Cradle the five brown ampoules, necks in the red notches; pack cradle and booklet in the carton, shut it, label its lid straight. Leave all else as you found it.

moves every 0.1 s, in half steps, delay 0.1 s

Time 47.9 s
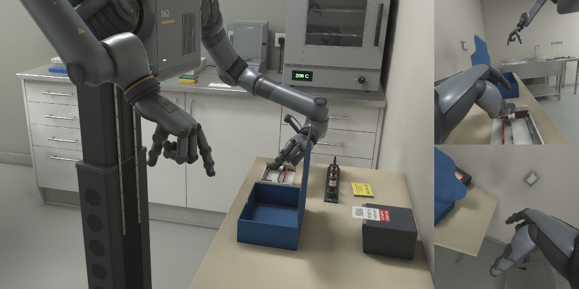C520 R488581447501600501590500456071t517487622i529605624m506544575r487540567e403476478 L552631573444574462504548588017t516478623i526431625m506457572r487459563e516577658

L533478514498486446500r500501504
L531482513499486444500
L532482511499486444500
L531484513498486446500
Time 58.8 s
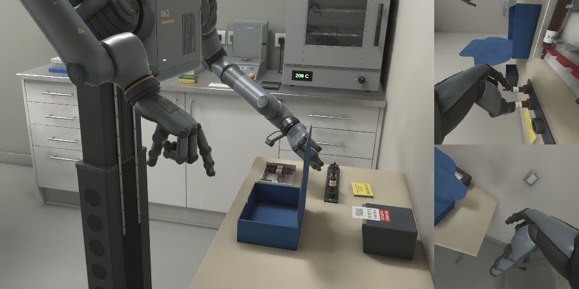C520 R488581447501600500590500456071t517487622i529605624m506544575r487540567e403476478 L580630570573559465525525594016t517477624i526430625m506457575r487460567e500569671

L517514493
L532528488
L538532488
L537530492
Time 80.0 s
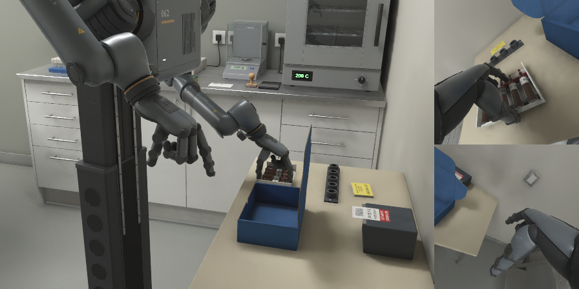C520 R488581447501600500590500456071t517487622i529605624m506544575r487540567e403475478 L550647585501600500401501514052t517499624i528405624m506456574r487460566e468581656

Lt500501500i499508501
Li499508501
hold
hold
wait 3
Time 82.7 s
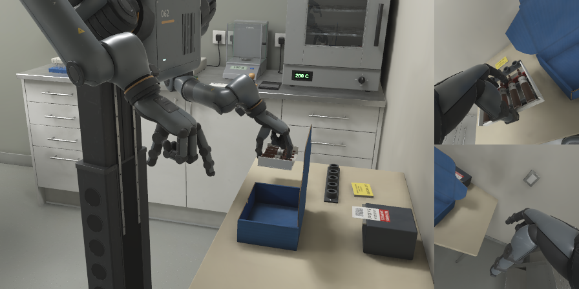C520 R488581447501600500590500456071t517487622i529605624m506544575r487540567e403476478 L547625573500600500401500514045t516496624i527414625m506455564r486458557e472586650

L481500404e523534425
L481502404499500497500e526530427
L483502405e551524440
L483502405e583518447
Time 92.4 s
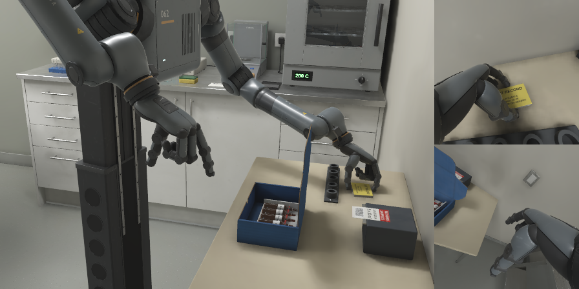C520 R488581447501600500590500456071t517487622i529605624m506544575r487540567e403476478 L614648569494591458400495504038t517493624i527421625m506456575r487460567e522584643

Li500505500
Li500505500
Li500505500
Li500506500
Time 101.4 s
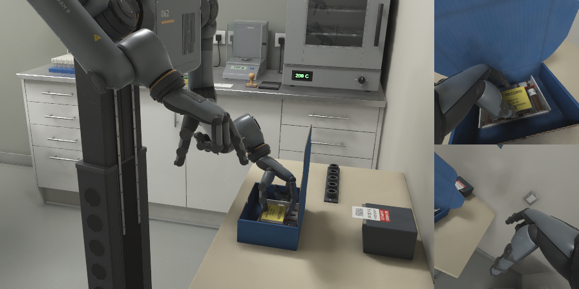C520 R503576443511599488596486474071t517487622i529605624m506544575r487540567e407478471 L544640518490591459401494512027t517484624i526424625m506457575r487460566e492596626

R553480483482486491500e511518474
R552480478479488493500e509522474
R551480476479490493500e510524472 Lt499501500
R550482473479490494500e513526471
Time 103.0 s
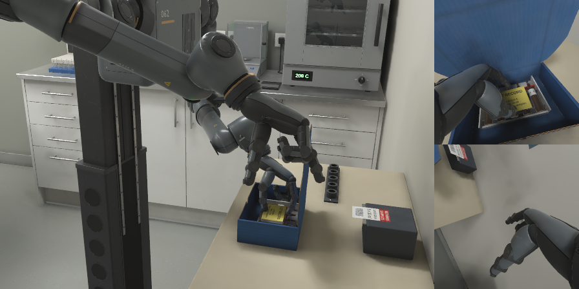C520 R533574421508585447599499513071t517487622i529605624m506544575r487540567e419505448 L544640518490591459401494512027t517484624i526424625m506457575r487460566e492596626

R490550505503474529500e511552487
R492548512505468527500e512548490
R489550517508464526500e512548491
R489552519511460523500e509550493
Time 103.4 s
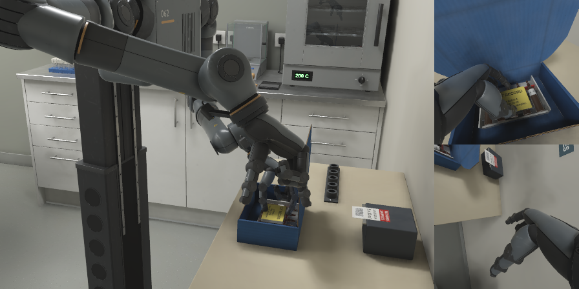C520 R531585423501586450592518534071t517487622i529605624m506544575r487540567e422517445 L544640518490591459401494512027t517484624i526424625m506457575r487460566e492596626

R489552524512456519500e508548496
R493548531514454514500e511548498
R495544538516452508500e511546500
R497540544518452502500e510544501
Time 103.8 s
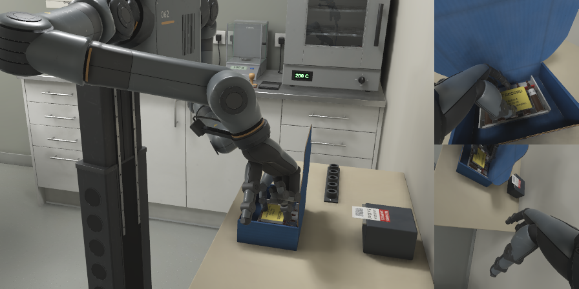C520 R529596429505591459573524563071t517487622i529605624m506544575r487540567e424527444 L544640518490591459401494512027t517484624i526424625m506457575r487460566e492596626

R501536551520450499500
R506526555522450493500
R509520557522452485500
R510514555522454480500
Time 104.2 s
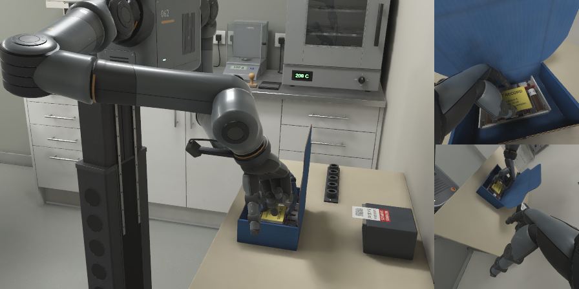C520 R530603441521595478545511589071t517487622i529605624m506544575r487540567e426536445 L544640518490591459401494512027t517484624i526424625m506457575r487460566e492596626

R510508555521456476500
R512502555522460474500
R515496552521464471500e508530507
R517490548520468467500e508526507
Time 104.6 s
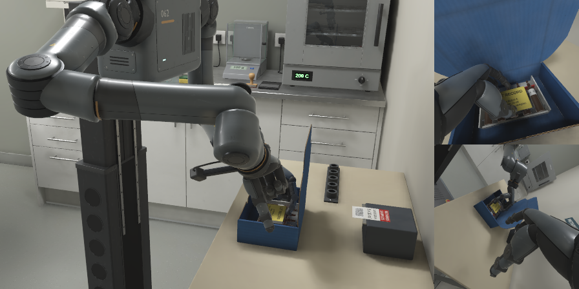C520 R533604454541591503515490598071t517487622i529605624m506544575r487540567e428545447 L544640518490591459401494512027t517484624i526424625m506457575r487460566e492596626

R515486546518472466500e506528508
R513484541518476468500e506526508
R511482536516478467500e506524508
R513480530513482469500e506522508
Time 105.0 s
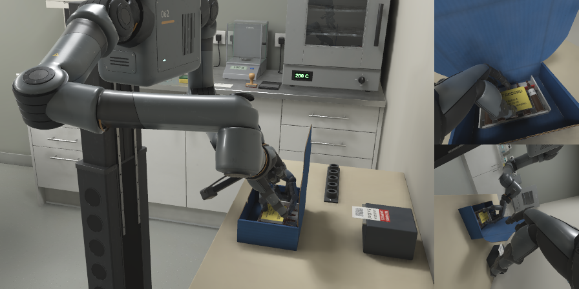C520 R536601464560576525490476597071t517487622i529605624m506544575r487540567e429551448 L544640518490591459401494512027t517484624i526424625m506457575r487460566e492596626

R512480526512486472500e506520508
R509482522511488474500e506516506
R507484517511490476500e504514506
R505486515509494482500e502512505
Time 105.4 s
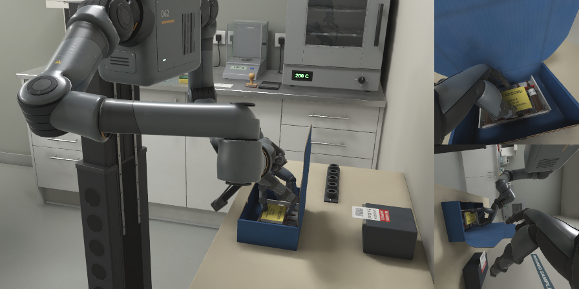C520 R539595471572558539473471592071t517487622i529605624m506544575r487540567e430556450 L544640518490591459401494512027t517484624i526424625m506457575r487460566e492596626

R505488510505496485500e503508503
R504490508504496489500
hold
R501498503501500498500
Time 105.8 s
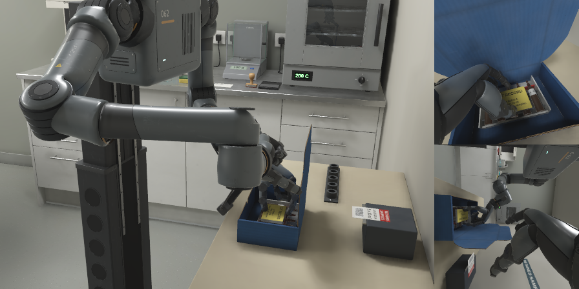C520 R540593472575551543468470590071t517487622i529605624m506544575r487540567e431557451 L544640518490591459401494512027t517484624i526424625m506457575r487460566e492596626

hold
R500500500
hold
R500502500t500502500i499496501 L500500500
R500516500t500507502i499488502 L500484500
R500534500t500512502i498484501 L500462500t500499500i500502500
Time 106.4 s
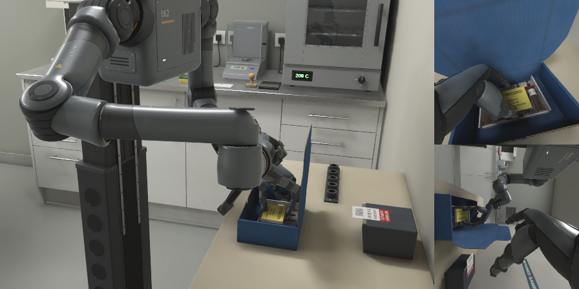C520 R540593473575550543468470590070t517487622i529603624m506544575r487540567e431558451 L544640518489591459401494512027t517484624i526424625m506457575r487460566e492596626

R500554500502498501500t500514501i499486500 L501446503501506492500t500495500i499505500
R500570500i499489500e519526513 L501440509502514484500t501495500e517496523
R499564502i499489500e516522510 L503452516503526474500t501495500i500505500
R501546503t500504498i499487500e509516510 L506468524502534465500t501499500i500502500
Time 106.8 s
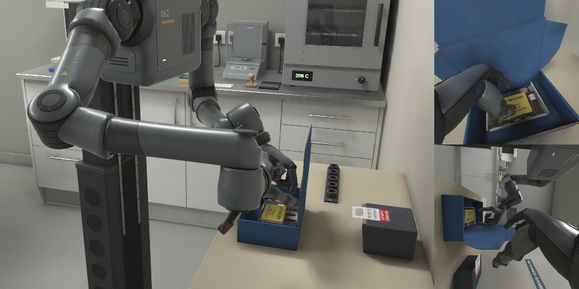C520 R540604472575550544468469590047t517502625i527587625m506544575r487540567e433562453 L544630519493591460401500517022t516481624i526427625m506457575r487460566e493596628

R501524503t500509500i499488500 L504478529502540460500t500495499i499506499m500500499r500500499
R500508500t500513500i500495500 L505482534503540461500t500498500i500501500m500499500r500500501
Rt500512500i500495500 L507482534503540461500t500496499i500504499r500500499
Rt500510500 L509482535502540458500t500501500i500498500m500500501r500500501
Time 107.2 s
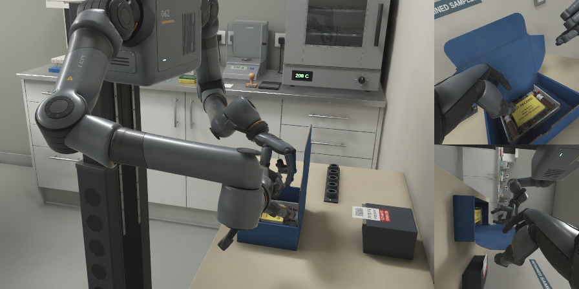C520 R540611473575550544468470590032t517510624i526573625m506544575r487540567e435564455 L546624525509592463414526544016t517477623i525432625m506456574r487460566e500591642

Rt500508500 L511482536502540458500
Ri499491498m500500499 L512484538503540461500
Rt500499500i500499500m500500501 L514484539503540461500e520454556
Rt499500500i500499500m500500501 L514484537502538460500e504460548
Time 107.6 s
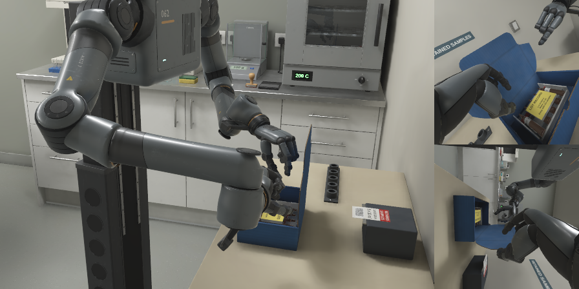C520 R540611472575550544468470590019t517521624i526569625m506544575r487540567e435564455 L548620533526588460443547567017t517477623i526431624m506456575r487460567e506582656

Rt500501500i501504501m500500501 L514486537502538460500
L515488535502540460500
L515490535503540461500
L514492537505540462500e412524483
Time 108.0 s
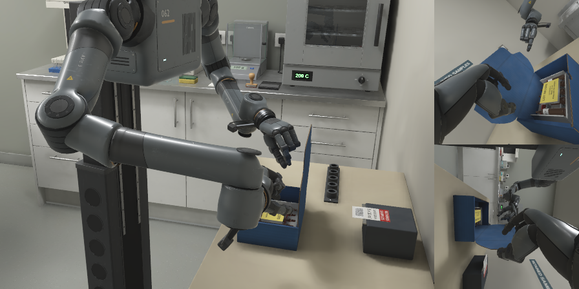C520 R540611472575550544468470590019t517521624i526569625m506544575r487540567e435564455 L552616541539579452481558579018t517478623i526430624m506456575r487460567e500577665

L517490536503540461500e448516486
L520490533502540460500
R502500501 L523490532502540460500
L523492530502540460500
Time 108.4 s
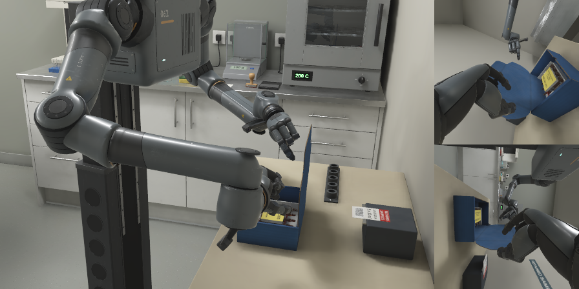C520 R540611472575550544468470590019t517522624i526570625m506544575r487540567e435564455 L556613549546567442523554581018t517478623i526430624m506456575r487460567e488580662

L523492530504540459500
L522492527504538459500
L520494522503532467500
L515496516502526475500
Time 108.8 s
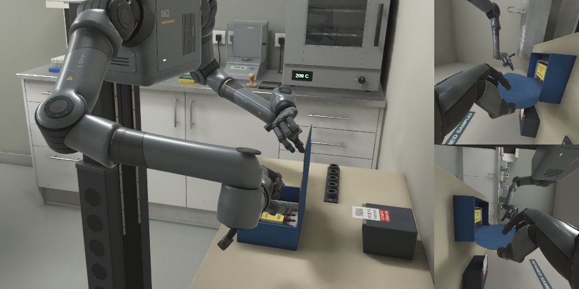C520 R540611473575550544468470590019t517522624i526570625m506544575r487540567e435564455 L561611555546555430560539570018t517478623i526430624m506456575r487460567e494579663

L509498510501514485500
L503498503
hold
hold
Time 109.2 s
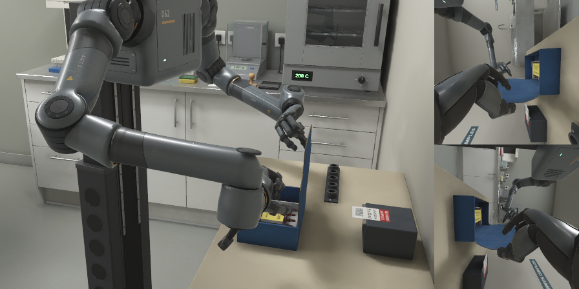C520 R540611472575550544468470590019t517522624i526570625m506544575r487540567e435564455 L563611557543550425573530562018t517478623i526430624m506456575r487460567e498578663

hold
hold
R518498509 L508498484
R533496516 L516496467
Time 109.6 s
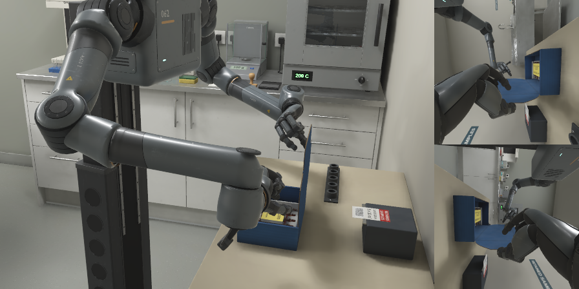C520 R540611473575550544468470590019t517522624i526570625m506544575r487540567e435564455 L563610557543550425572530562018t517478623i526430624m506456575r487460567e498578663

R539496516500502500500 L519498464
R539496516 L518500468t500498500i500501500
R532498518 L514498473t500496500i500503500
R524500517t500503500i500497500 L506498477
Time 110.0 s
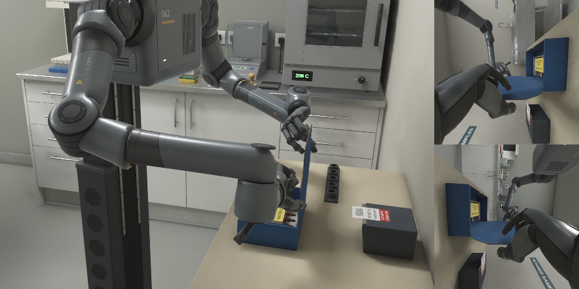C520 R549610477575550543468469590019t517522624i526570625m506544575r487540567e442567456 L567610548543550425572530562016t517476623i525431625m506456575r487460567e505581658

R508500513500504500500t500505500i500495500 L497500486500496500500t500496500i500503500
R494498511500506500500t500505500 L489498496500494500500i500503500
R487498508498506499500t500505500i500495500e475494498 L483498500500494500500t500497500i500503500
R485498507499508497500t500504500i500495500e474492497 L483498500501492498500i500503500
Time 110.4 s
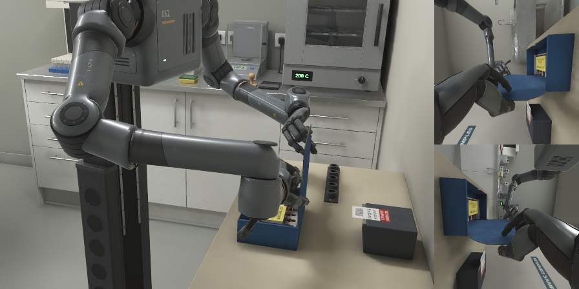C520 R550610479576550541471470591012t517526624i525565625m506544575r487540567e441567456 L566610547545550426571530564011t517473623i525435625m506456575r487460567e504581658

R486500510501508498500t500504500i500495500 L484502498500490500500t500500501i500504500
R488500510502510501500t500504500i500495500 L484500496500490500500t500502500
R490500509500512500500t500499500i500495500 L486500497500490500500i500504500
R492500512500512500500t500499500i500495500 L484500496500488500500t500501500i500504500
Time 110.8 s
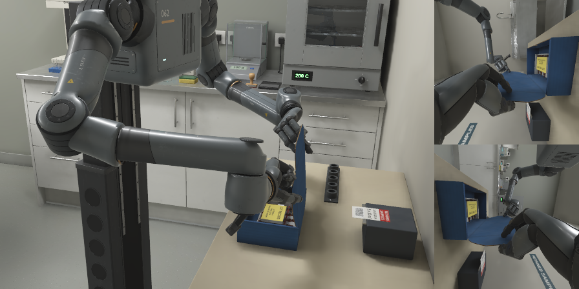C520 R547610481579550536478470593006t517530624i525560625m506544575r487540567e435566456 L563610546551550430566530569010t517474624i525439625m506456575r487460567e500581659

R489500513500514500500t500504499i500497499m500500499 L482500496500484500500i500504500
R488500515500520500500t501509498i500495497m500500497r500500498 L481500493500478500500i500504500
R488500521500528500500t501514497i499492496r500500497 L478502490500472500500i499504500
R487500525500534500500t501511497m500500497 L475502487500466500500i500504500
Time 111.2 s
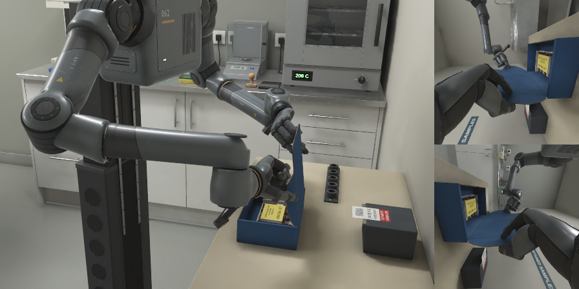C520 R545610484584550522493470595001t517532623i524554623m506544573r487540565e424565458 L560610545562551440553530580010t516477624i524444625m506456575r487460567e491582660

R486502527501538498500t501509498m500500497r500500497e445484510 L474504484499462497500i500504500
R488502528499538497500m500500497r500500497e450482508 L476504485499462497500i500505500
R489504526499536497500m500500497e462482505 L478502484499464497500t501494499i500502499m500500499e497498503
R491506524501536498500t501506499i500498500m500500497r500500497e472480501 L482504485499466497500t501490498i499505497m500500497r500500498e543490517
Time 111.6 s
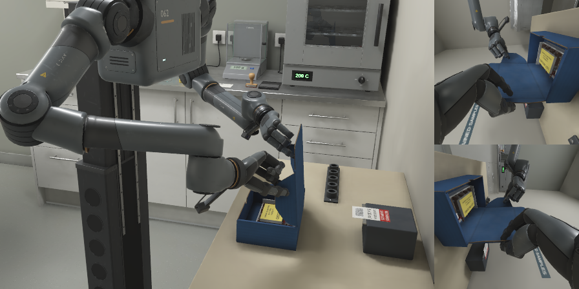C520 R542610488587550501516470594000t517536622i524551622m506544570r487540562e416563459 L555611543575550457532530590008t516476624i524448625m506456575r487460567e484582659

R493508525501536498500m500500497 L481508487499466497500t501487497i499507496r500500497e527500501
R491510526499536496500i500497499m500500497r500501497 L478516490499464496500m500500497e476520472
R482516526496536492500t502506499i500495499m500500497 L471520487498464493500t502491498m500500497r500500497e446528455
R476524525497536490500m500500497r500501498 L465524485499466491500i500503499m500500497r500500497
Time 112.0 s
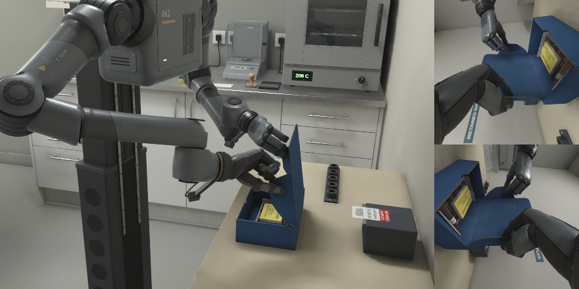C520 R540612492585547477540469586000t516538622i524551622m506544566r487541559e412558458 L551613541585547478508530595000t516467622i523454622m506456572r487460564e486583658

R477532523496526488500t502506498m500501498r500501498 L467530490498474489500m500500497
R476538519494516487500t502507498i499494498m500501498e448564585 L470538500498486487500i500504499m500500497r500500497
R479542512494506492500r500501499e456552582 L476540506498496489500m500500497
R482542508496500494500 L485538507498502493500t501494499i499505498m500500497r500500497
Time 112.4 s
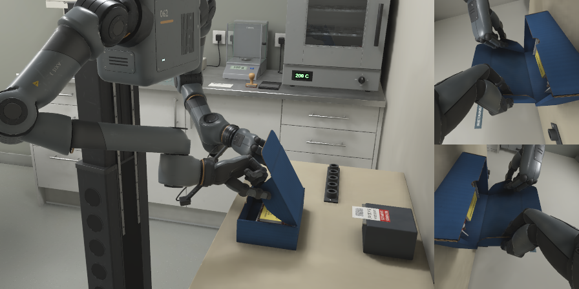C520 R534618495584539462551467579000t516537623i524550623m506545564r487542557e405566468 L544619540592539492495532595000t516467622i523453622m506456568r487459561e480586652

R485540507496498494500t503508498i500493497r500501500 L490534505500504494500t501493499m500500497r500499497
R488536504498496495500 L491532501499504496500m500500497
R491530501499496497500 L492526499501504498500t502494499m500499498
Lt503493498i499506498r500499499
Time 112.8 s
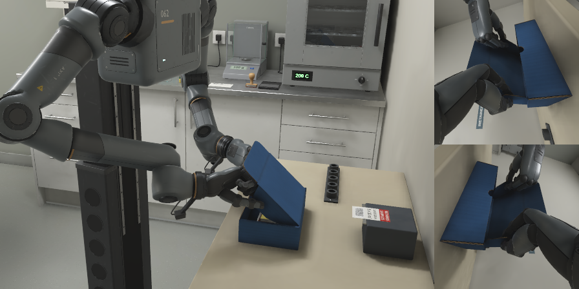C520 R531625496586534462548467581000t515537623i524550623m506545563r486543556e404568470 L541626541593534489499533594000t515466623i523454622m506456564r487459557e485586653

Lm500499499
Lt504492498i500507498r500499499
hold
hold
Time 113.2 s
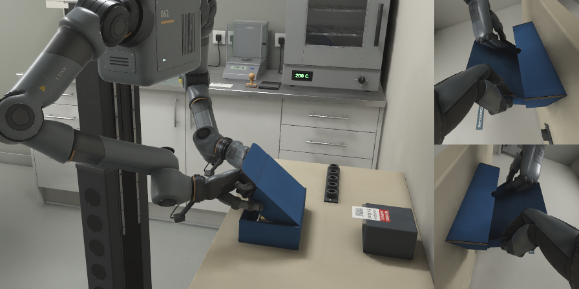C520 R531626496587533463548466581000t515537623i524550623m506545563r486543556e406568469 L541626542593534489500532595000t515467623i523455623m506455563r486458556e486586653

Lt502496499i500503499
Lt500499500i500499500
Lt500501500i500498500
Lt500501500i500497500
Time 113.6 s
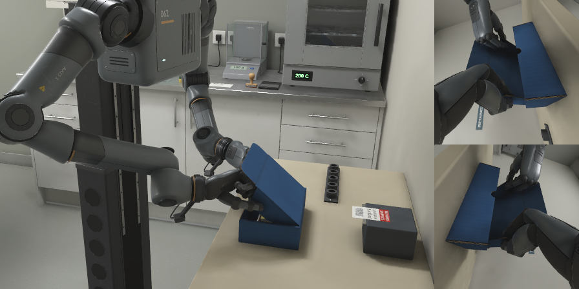C520 R531626496587533463548466581000t515537623i524550623m506545563r486543556e406568469 L541626541593534489500532595000t514468623i523455623m506455563r486458556e486586653

Lt501501499i501493501
Lt501502499i500493500
Rt505509498 Lt503506500i502481501m500501505r500501505
Lt503507501i501484501m500500506r500503506
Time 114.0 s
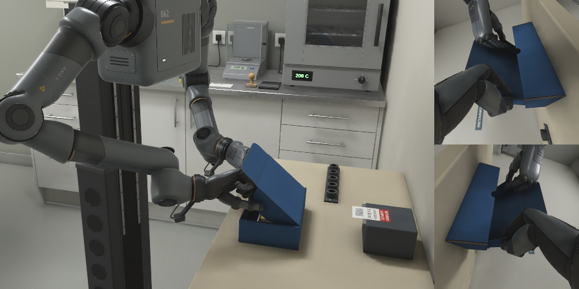C520 R531626496587533463548466581000t515537623i524550623m506545563r486543556e405568469 L541627541593534489500532595001t514471623i524452624m506455563r486458556e486586653

Lt504506501m500500506r500503507
Lm500500506r500502504
L490500505t501500500m500500505r500500503
L471498511t499500500i500497500m500501505r500500504
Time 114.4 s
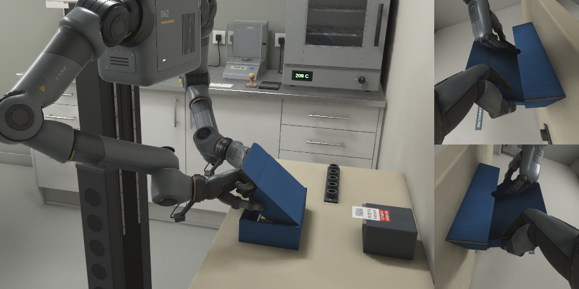C520 R531626497587533463548467581000t516538623i524550623m506545563r486543556e405568469 L541627542593534489500532595015t518478624i525437625m506456571r487461563e486586653

L457496519t499505500i501492500r500499504
L456492527t499511500i501487500r500499502
L473488546t500516500i502483500
L497482569t500518500i502482500
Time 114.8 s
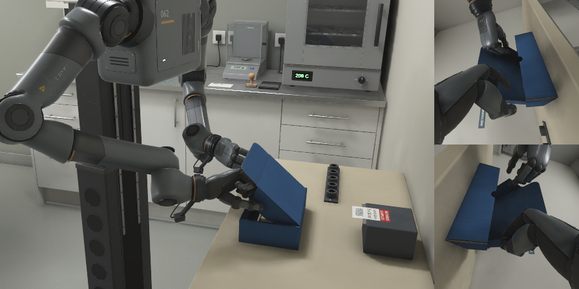C520 R531626497587533463548467581000t516538623i524550623m506545563r486543556e405568469 L532625546593535489500532595025t517484624i526428625m506456575r487460567e482584657

L517480576497500508500t500519500i502482500
Rt505508497i499492496 L532478571494498521500t500518499i502482500
L543480552493494536500t500515498i501484500e503450544
L548486526492492546500
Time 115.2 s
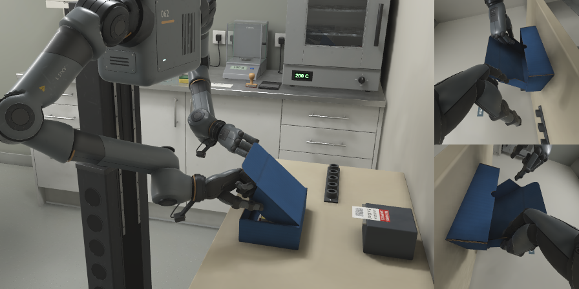C520 R531626497587533463548467581000t516538623i524550623m506545563r486543556e405568469 L536621562589545488495534594060t516507623i528405625m506457575r487460567e486572670

L547488506493490550500t500503499
L545488499494488551500t500499501i500499500e485506495
L544488497498486548500e518512492
L541488491500484547500e561512490
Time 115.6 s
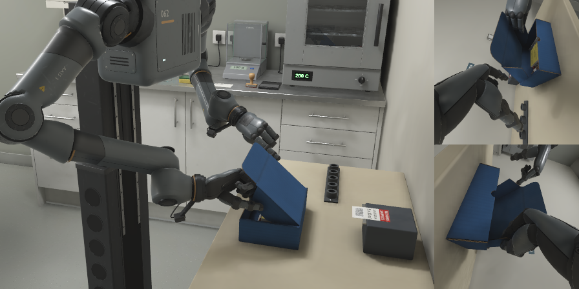C520 R531626497587533463548467581000t516537623i524550623m506545563r486543556e405568469 L546620564567574491475534591069t516512622i529397625m506457575r487460567e483569673

L541490487503482550500
L540492483507478551500
L537492475509476552500
L535490468511474551500
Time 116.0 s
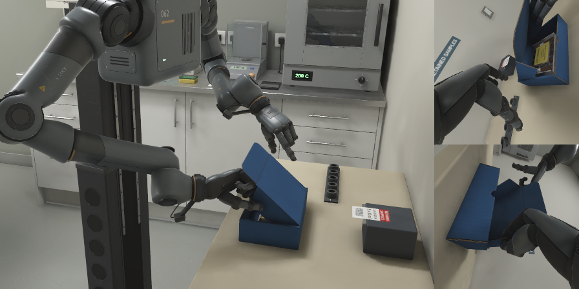C520 R531626497587533463548467581000t516537623i524550623m506545563r486543556e405568469 L553618561536593500453518586067t517511622i529397625m506457575r487460567e500572670

L532488463514472550500
L532488458515470548500
L530490453516468544500
L525490447517468542500
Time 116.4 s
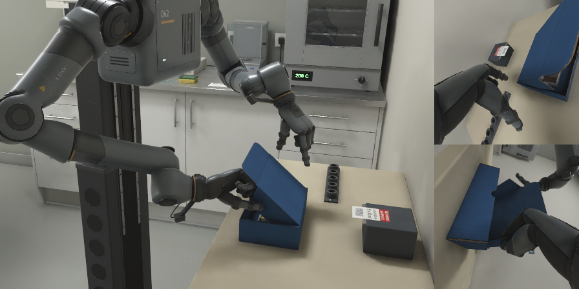C520 R531626497587533463548467581000t516537623i524550623m506545563r486543556e405568469 L559616553499599513434489574067t517510622i529397625m506457575r487460567e518580653

L522492444519466541500
L519496441520462539500
L514498437521462537500
L505502432522460533500
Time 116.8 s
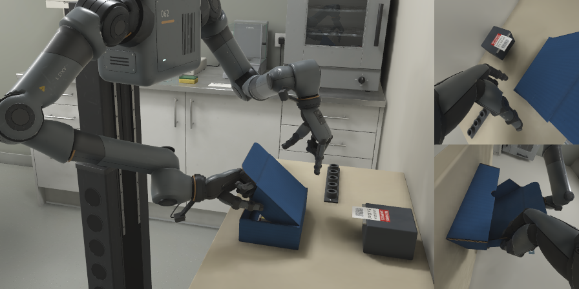C520 R531626497587533462548467581000t516537623i524550623m506545563r486543556e405568469 L563614539460589522425454548067t517510622i529397625m506457575r487460567e531584622

L499508427521460531500
L488514421521460529500e518478396
L481518423520462526500e525466413
L481518440517470519500e524466439
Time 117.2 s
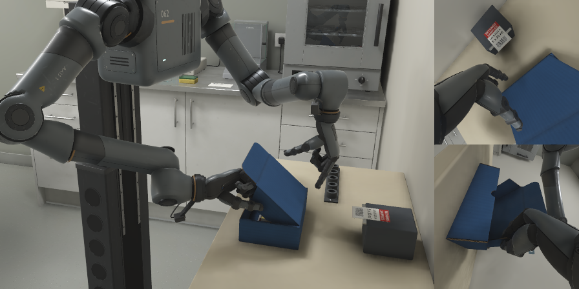C520 R531626497587533463548467581000t516537623i524550623m506545563r486543556e405568469 L560616524437575521428434520067t517510622i529397625m506457575r487460567e535582603

L484516460511480510500e515474463
L492510482504490506500e506488483
Rt506508498
L502500501
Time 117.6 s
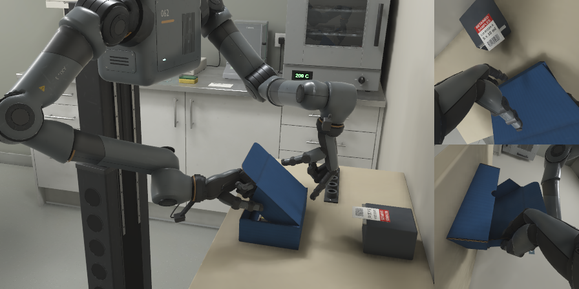C520 R531626496587533463548467581000t516538623i524550623m506545563r486543556e405568469 L557618517428568518432427506067t517510622i529397625m506457575r487460567e538576593

hold
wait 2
L504500501
hold
hold
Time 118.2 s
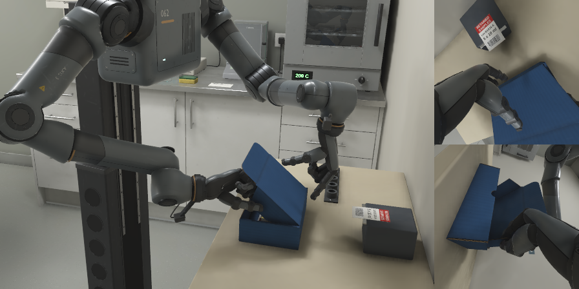C520 R531626497587533463548467581000t517537623i524550623m506545563r486543556e406568469 L557618517429568517432427506067t517510622i529397625m506457575r487460567e539576594

hold
L497518501t500502500i500498499e506498506
L495536502500502500500e513494511
L492538504500504500500e514492514
Rt503506498i499494497 L490532503e515492512
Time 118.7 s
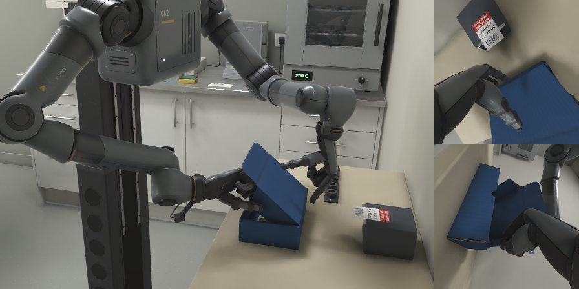C520 R531626497587533463548467581000t517537623i524550623m506545563r486543556e405568469 L557622517429568518432427506067t517511622i529398625m506457575r487460567e540575595

Rt501502499i500498499 L489524502500502500500
Rt500499500i500501500 L490518505
Rt500499500i500501500
Rt500498500i500502500 L497502501
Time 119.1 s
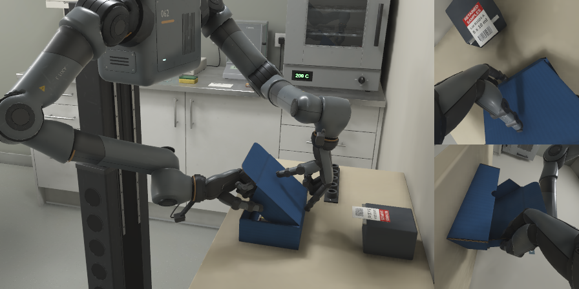C520 R531626497586534463548467581000t517536623i524551623m506545563r486543556e405568469 L554628518429568519432427508068t517512622i529399625m506457575r487460567e541575597

Rt500498500i500503500 Li500495498
Rt501494500i501508501m500500502r500499501 Li500494498
Rt501493500i501509501m500499506r500499505 Li501494498
R497500501t501493500i501509502m500500506r500497507
